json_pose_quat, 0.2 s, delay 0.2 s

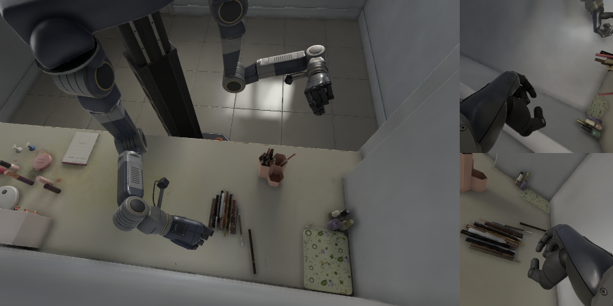R 458 -215 76, 9 15 -98, 82 55 16, 5, tips 17 32 107, 18 61 107, 7 43 74, -10 40 66, -21 39 60. L 445 276 235, 84 -35 -41, -6 69 -72, 10, tips 17 -29 107, 18 -65 108, 7 -44 74, -10 -40 66, -22 -39 59. Camera 631 -180 841, -39 24 -89, 61 79 -5
{"right": {"position": [0.458, -0.215, 0.076], "rotation": [0.003, 0.465, 0.881, 0.087], "gripper": 0.005, "thumb": [0.017, 0.032, 0.107], "index": [0.018, 0.061, 0.107], "middle": [0.007, 0.043, 0.074], "ring": [-0.010, 0.040, 0.066], "little": [-0.021, 0.039, 0.060]}, "left": {"position": [0.445, 0.276, 0.235], "rotation": [0.433, -0.214, 0.812, -0.328], "gripper": 0.010, "thumb": [0.017, -0.029, 0.107], "index": [0.018, -0.065, 0.108], "middle": [0.007, -0.044, 0.074], "ring": [-0.010, -0.040, 0.066], "little": [-0.022, -0.039, 0.059]}}

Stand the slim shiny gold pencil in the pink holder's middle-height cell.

{"right": {"position": [0.506, -0.172, 0.049], "rotation": [-0.057, 0.387, 0.920, 0.030], "index": [0.017, 0.062, 0.108], "ring": [-0.010, 0.040, 0.067]}, "left": {"position": [0.434, 0.355, 0.279], "rotation": [0.365, -0.398, 0.789, -0.294], "thumb": [0.017, -0.029, 0.108], "little": [-0.021, -0.039, 0.059]}}
